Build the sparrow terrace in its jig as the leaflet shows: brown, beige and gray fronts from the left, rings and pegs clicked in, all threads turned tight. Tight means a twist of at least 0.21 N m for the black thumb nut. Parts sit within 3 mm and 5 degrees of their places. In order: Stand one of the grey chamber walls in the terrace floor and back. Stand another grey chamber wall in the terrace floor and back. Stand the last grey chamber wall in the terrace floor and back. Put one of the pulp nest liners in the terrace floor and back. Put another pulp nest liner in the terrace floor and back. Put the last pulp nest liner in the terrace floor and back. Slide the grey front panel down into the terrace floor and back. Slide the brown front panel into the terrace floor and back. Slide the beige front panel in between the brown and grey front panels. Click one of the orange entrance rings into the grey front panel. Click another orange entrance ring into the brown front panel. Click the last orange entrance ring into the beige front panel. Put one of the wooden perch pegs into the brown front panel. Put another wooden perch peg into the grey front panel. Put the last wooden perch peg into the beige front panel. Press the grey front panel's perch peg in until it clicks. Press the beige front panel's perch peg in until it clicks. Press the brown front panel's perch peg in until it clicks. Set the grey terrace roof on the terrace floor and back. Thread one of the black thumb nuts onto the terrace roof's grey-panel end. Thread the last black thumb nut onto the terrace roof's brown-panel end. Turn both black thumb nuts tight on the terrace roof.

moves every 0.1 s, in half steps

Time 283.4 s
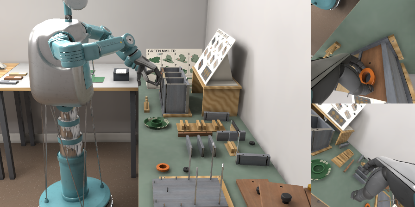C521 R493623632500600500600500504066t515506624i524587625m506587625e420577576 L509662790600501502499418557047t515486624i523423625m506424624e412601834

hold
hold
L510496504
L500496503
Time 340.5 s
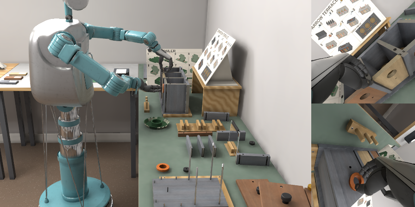C521 R508661729600500505496550586029t516527624i524571626m506570626e452627639 L518646777500600500400500496018t515472626i524438625m507438625e435597821

hold
Rt500499500i500499499 Lt500496498
hold
Lt500498499
L499500499
Lt500501500
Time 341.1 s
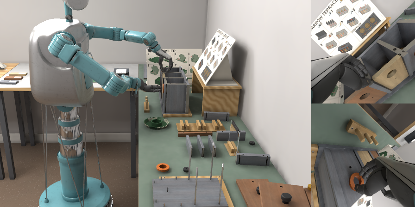C521 R508661729600500505496550586028t515525624i524568625m506568626e452627639 L518646777500600500400500496014t515467624i523438625m507438625e435597821

hold
hold
Rt500493500i500506500m500506499
R500502503t500488500i500512500m500512499
Rt500487500i500513500m500513499
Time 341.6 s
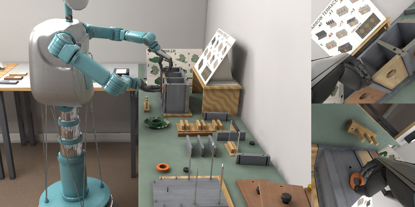C521 R508661729600500505496550586039t515520624i524574625m506574625e452627639 L518646776500600500400500496015t515468624i523438625m507438625e435597821

Rm500509500
R501500499
hold
R503500500
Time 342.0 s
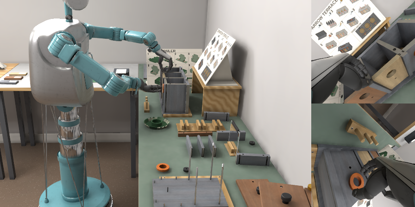C521 R508662730600500505496550586056t515512624i524582625m506582625e452627640 L518646776500600500400500496015t515468624i523438625m507438625e435597821

R503500500
R508500500
R513500499
R516500501
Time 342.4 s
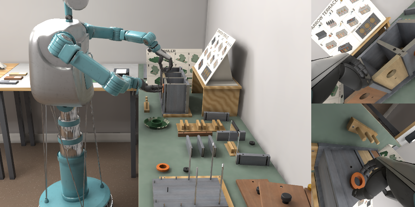C521 R510661729600500505496550586056t515511624i524582625m506582625e452627640 L518646776500600500400500496015t515468624i523438625m507438625e435597821

R514500503
hold
R503500500
hold
hold
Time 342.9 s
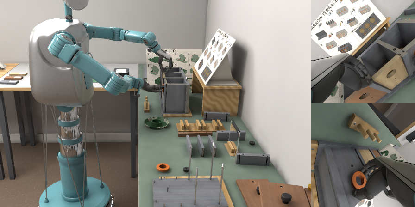C521 R512661730600500505496550586056t515511624i524582625m506582625e452626640 L518646776500600500400500496015t515468624i523438625m507438625e435597821

Rt500507500i500495500m500495500
hold
Ri500500501
Ri500498500m500499500
Rt501513499i499493500m500494499
Rt501521496i499488498m500490497
Rt502524495i499487498m500488497
Rt502524495i499486498m500488497
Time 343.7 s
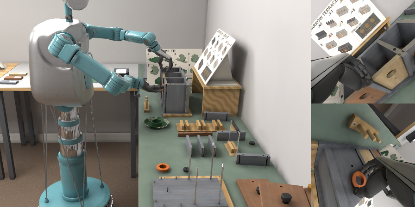C521 R512661730600500505496550586048t515517624i524580625m507579625e452627640 L518646776500600500400500496015t515468624i523438625m507438625e435597821

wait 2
R499500499
R496500499
R496500499
hold
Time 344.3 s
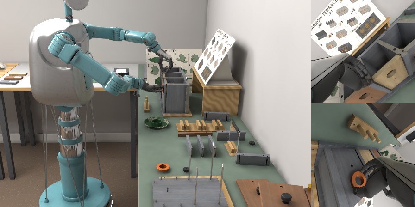C521 R511661730600500504496550586047t515517624i525579625m507579625e452627640 L518646777500600500400500496015t515468624i523438625m507438625e435597821

hold
R497500500
R494500500
hold
Rt501518497i499490499m499491499
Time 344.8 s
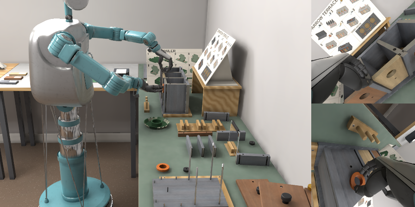C521 R510661730600500505496550586038t515523624i524574625m506576625e452627640 L518646776500600500400500496015t515468624i523438625m507438625e435597821

Rt501515497i499493499m499491498
hold
Rt502517496i499492499m500490498
hold
Rt502519495i499491498m500489497
R504498499
Rt502520494i499491498
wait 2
Rt502517496i499493499m500491498
Rt501503499i499502500m500500499
Rt500487501i500512501m500510501
Rt500481500i500515500m500513500
